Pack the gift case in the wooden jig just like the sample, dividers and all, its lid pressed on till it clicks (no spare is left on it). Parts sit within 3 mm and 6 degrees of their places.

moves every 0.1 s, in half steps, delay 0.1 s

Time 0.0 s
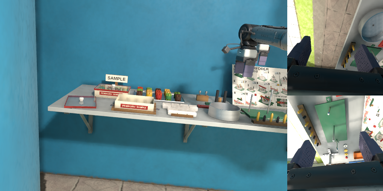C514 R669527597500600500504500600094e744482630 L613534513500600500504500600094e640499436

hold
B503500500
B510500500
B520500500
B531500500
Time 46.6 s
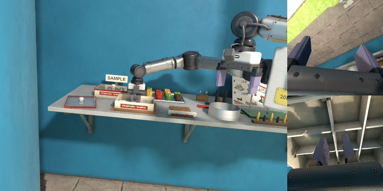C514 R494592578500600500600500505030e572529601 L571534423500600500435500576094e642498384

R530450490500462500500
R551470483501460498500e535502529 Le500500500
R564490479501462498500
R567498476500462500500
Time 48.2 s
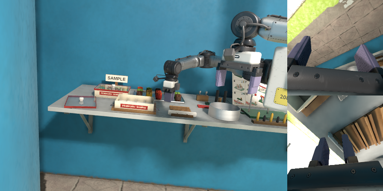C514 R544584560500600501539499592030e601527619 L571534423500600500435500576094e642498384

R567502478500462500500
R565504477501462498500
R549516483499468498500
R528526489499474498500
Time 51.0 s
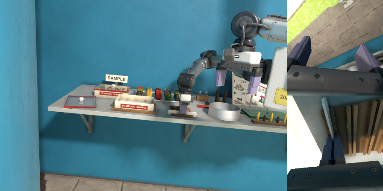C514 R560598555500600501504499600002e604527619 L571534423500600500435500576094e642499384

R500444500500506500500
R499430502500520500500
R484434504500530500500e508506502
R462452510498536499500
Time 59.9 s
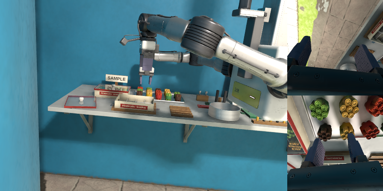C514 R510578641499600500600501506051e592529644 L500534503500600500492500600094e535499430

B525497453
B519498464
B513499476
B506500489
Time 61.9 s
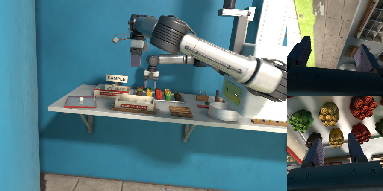C514 R516585634500600500600500495051e596530647 L493534518500600500504500600094e519499441

hold
R500502494
hold
hold
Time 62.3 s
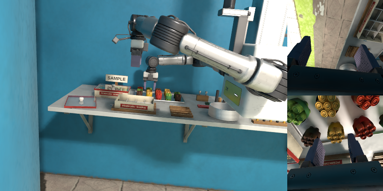C514 R515585632500600500600500495051e595530647 L493534518500600500504500600094e519499441

R500512500
R502524499
R502530499
R502526501
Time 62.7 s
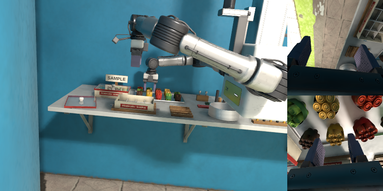C514 R516589631500600500600500495051e595531646 L493534518500600500504500600094e519499441

R500516500
hold
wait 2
R500500500502500501487
hold
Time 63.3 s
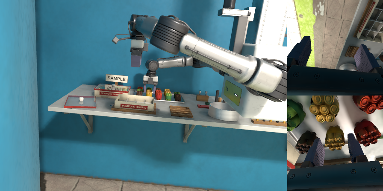C514 R516591631500600500600500495051e595531646 L493534518500600500504500600094e519499441

hold
hold
R500500500500500500495
hold
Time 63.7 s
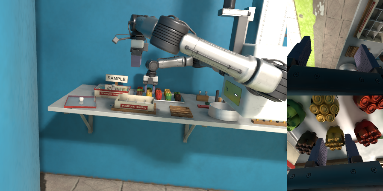C514 R516591631500600500600500496039e595531646 L493534518500600500504500600094e519499441

R500486500
R500464500498500499496
R495438496499502502508
R485418487500502506500
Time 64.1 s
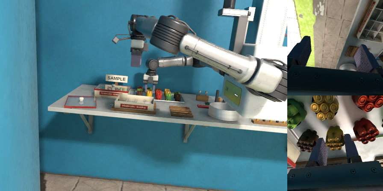C514 R516587631500600500600500495038e596530647 L493534518500600500504500600094e519499441

R466426467502500509500
R442460440501498511500e449488489
R425488420501500511500e426492481
R419500414501500513500e417496476
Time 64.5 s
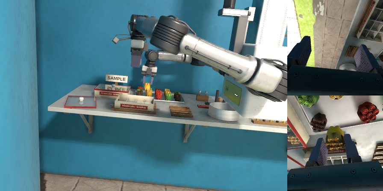C514 R507575623493600501600507495039e587528644 L493534518500600500504500600094e519498441

R420500417501500513500e418502472
R420498417499500512500e420500468
R422498417499500512500e420500460
R422498417501500513500e420500458
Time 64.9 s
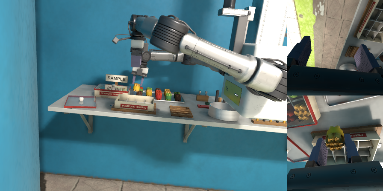C514 R490575605485599501599515495039e570528638 L493534518500600500504500600094e519498441

R433504431502500509500e433502460
R454510451500500506500e453502470
R476514474
R492508491
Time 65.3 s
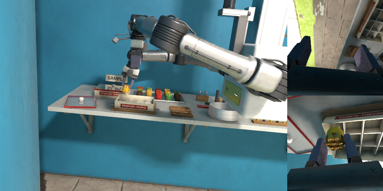C514 R478576593480598501598521495039e559529631 L493534518500600500504500600094e519499441

hold
hold
R500522500
R501544498
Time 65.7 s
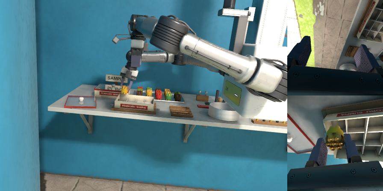C514 R478577592479598501598521495039e559529631 L493534518500600500504500600094e519499441

R501556498
R501550498
R500540500
R499532502
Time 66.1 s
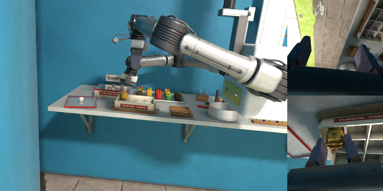C514 R478587592479598501598521495039e558534631 L493534518500600500504500600094e519499441

R499518502
hold
hold
R500500500500500500512
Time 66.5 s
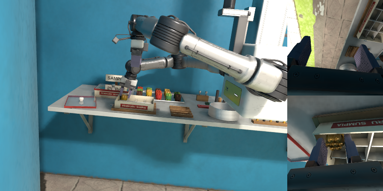C514 R478590592479598501598521495039e558535630 L493534518500600500504500600094e519499441

hold
hold
hold
hold
hold
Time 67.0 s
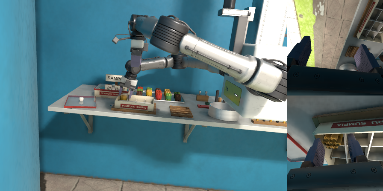C514 R478591592479598501598521495051e558535630 L493534518500600500504500600094e519499441

R500498500
R491496502
R483496501
R481498501
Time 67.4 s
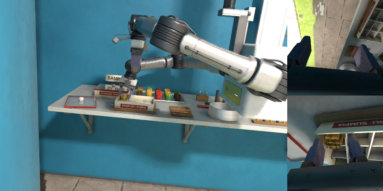C514 R476590592479598501598521495051e557535630 L493534518500600500504500600094e519499441

R486498498
R492488500
R499478504
R508470517501500498500
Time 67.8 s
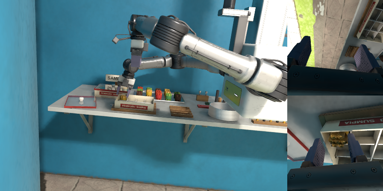C514 R474588592479598501598521495051e556534629 L493534518500600500504500600094e519499441

R517470536500500494500e522480517
R528480562500500492500e533482524
R536494583498500491500
R544504594499500489500
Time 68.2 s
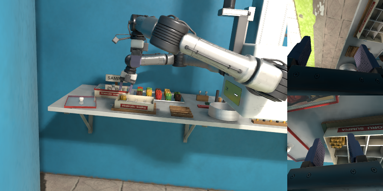C514 R479584604484599501599516495051e562531633 L493534518500600500504500600094e519498441

R543504596499500489500
R542504593501500490500
R542504593500500492500
R542504593500500492500
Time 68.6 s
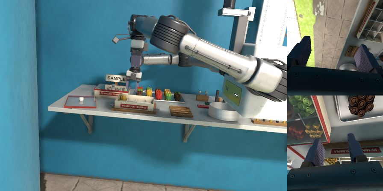C514 R488584623491600500599509495051e572531639 L493534518500600500504500600094e519498441

R543504596499500489500
R540504593499500489500
R538504586500500492500e528492512
R531502567502500494500
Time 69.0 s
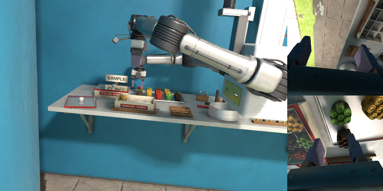C514 R496585642498600500600502495051e579531642 L493534518500600500504500600094e519499441

R522500546501500496500
R510500522
R502500507501500498500
hold
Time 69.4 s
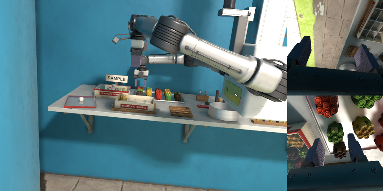C514 R499585648500600500600500495051e581531643 L493534518500600500504500600094e519499441

hold
R500512500
R500526500
R501532498
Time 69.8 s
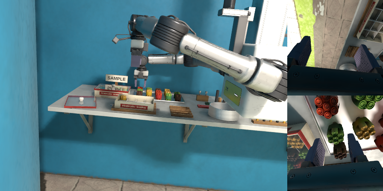C514 R499588648500600500600500495051e580531642 L493534518500600500504500600094e519499441

R499526498
R500514500
hold
hold
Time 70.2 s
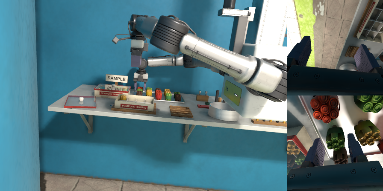C514 R499591648500600500600500495051e580532642 L493534518500600500504500600094e519499441

hold
R500500500500500500487
hold
hold
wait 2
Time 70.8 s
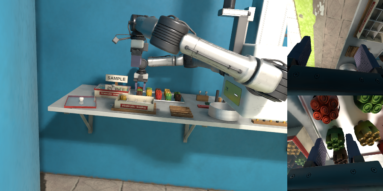C514 R499591648500600500600500495040e580532642 L493534518500600500504500600094e519499441

R498500499500500500496
hold
hold
R500496500
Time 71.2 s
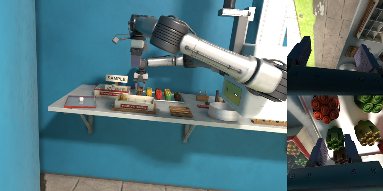C514 R499591648500600500600500495039e580532642 L493534518500600500504500600094e519499441

R502478501
R501456498500500500496
R496430491499500502508
R492416479500500506500
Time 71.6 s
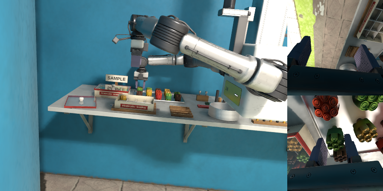C514 R499585648500600500600500495038e581530643 L493534518500600500504500600094e519499441

R482438447500500508500
R472472415500500508500
R467496397500500508500e472494490 Le500500500
R466500394500500508500e467492486
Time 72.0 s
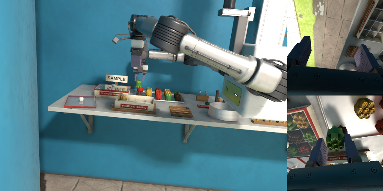C514 R495575635494600500600506495039e578529642 L493534518500600500504500600094e519499441

R465498396500500508500
R465498396500500508500
R466500394500500508500
R468500395500500508500
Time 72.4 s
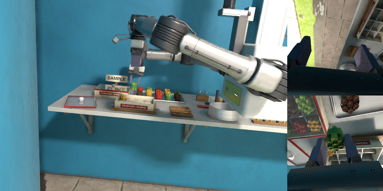C514 R488575614488599501599512495039e570528638 L493534518500600500504500600094e519499441

R467500397500500508500
R467500397500500508500e446498470
R467498397500500508500e444496463
R469498404500500508500e447496462
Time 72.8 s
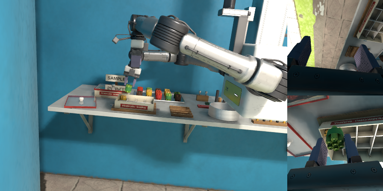C514 R481575592483598501598517495039e559528631 L493534518500600500504500600094e519498441

R477508429e459502469
R486514456
R495512482
hold
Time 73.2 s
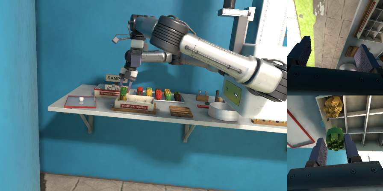C514 R477576579480598501598520495039e553529626 L493534518500600500504500600094e519499441

R500500500
hold
R500504500
R500522500501500502500
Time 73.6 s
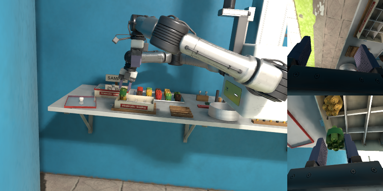C514 R477577579480598501598520495039e553529626 L493534518500600500504500600094e519499441

R499542502
R501552502
R502550501
R500540500
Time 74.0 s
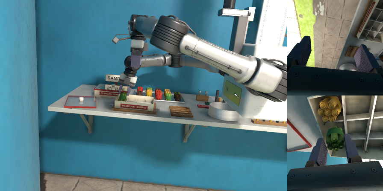C514 R477586579479598501598521495039e553533626 L493534518500600500504500600094e519499441

R500532500
R500518500
hold
hold
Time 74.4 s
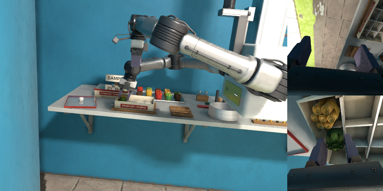C514 R477590579479598501598521495039e553535626 L493534518500600500504500600094e519499441

hold
R500498500500500500512
hold
hold
R500500500
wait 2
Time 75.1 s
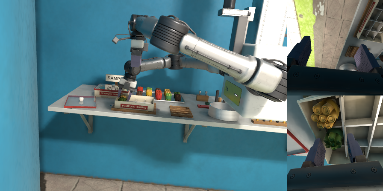C514 R477590579479598501598521495051e553535626 L493534518500600500504500600094e519499441

hold
R492498500
R483496501
R481496501
R485498500
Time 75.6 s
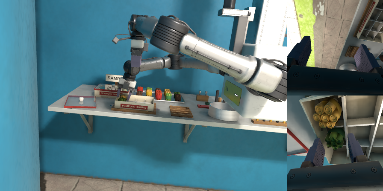C514 R475590579479598501598521495051e551535625 L493534518500600500504500600094e519499441

R492492500e495488496
R498480501
R508470517499500498500
R521468535499500496500
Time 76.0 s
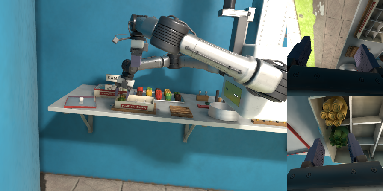C514 R473587579479598501598521495051e551533625 L493534518500600500504500600094e519499442

R538480563500500494500
R553492584500500492500
R560502596500500492500
R559504598500500492500
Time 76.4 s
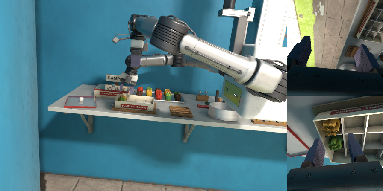C514 R482584593484599501599516495051e563532634 L493534518500600500504500600094e519499441

R560504596498500491500e573492542
R560504596498500491500
R559502598500500492500
R560504596501500490500
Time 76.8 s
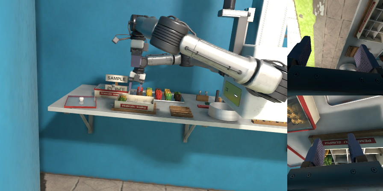C514 R494584613489599500599511495051e578531641 L493534518500600500504500600094e519499441

R558504596500500492500
R558504596500500492500
R558502596500500492500
R556502593500500492500
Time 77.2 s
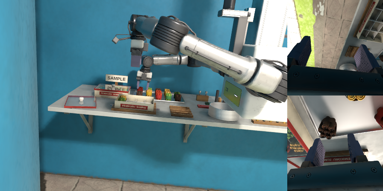C514 R506585633495600500600505495051e591531646 L493534518500600500504500600094e519499442

R547502576500500494500
R534502556500500494500
R518502530
hold
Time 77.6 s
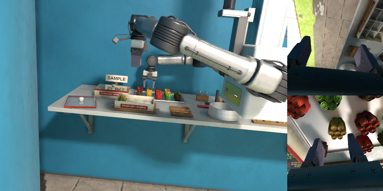C514 R515585647500600500600500495051e597531647 L493534518500600500504500600094e519499442

hold
hold
hold
R501512498
R501524498e498496501
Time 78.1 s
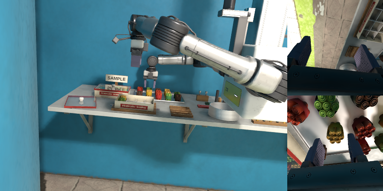C514 R516586648500600500600500495051e597531647 L493534518500600500504500600094e519499442

R501528498
R498524499
hold
R500506500
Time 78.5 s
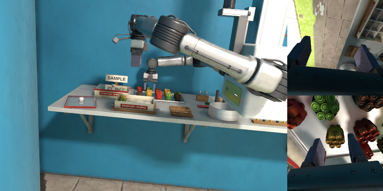C514 R516591648500600500600500495051e596531647 L493534518500600500504500600094e519499441

hold
hold
R500500500500500500487
hold
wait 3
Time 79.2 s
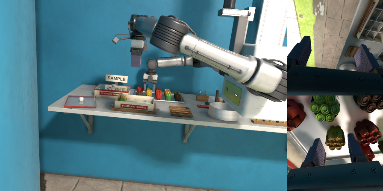C514 R516591648500600500600500495043e596531647 L493534518500600500504500600094e519499441

hold
R500496500500500500496
R500476500
R498450499
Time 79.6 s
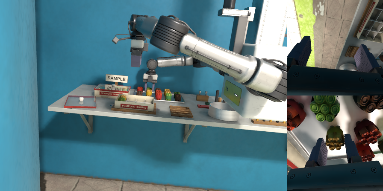C514 R516590648500600500600500495039e596531647 L493534518500600500504500600094e519499441

R493426490499500504500
R486418471500500506500
R470442439500500506500
R457476411500500506500
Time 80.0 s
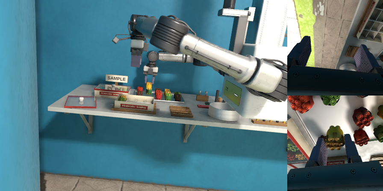C514 R513575642496600500600504495039e596529647 L493534518500600500504500600094e519499441

R449496394500500506500
R449500394500500508500
R451500394500500508500e440496483
R451500396500500506500e435494479
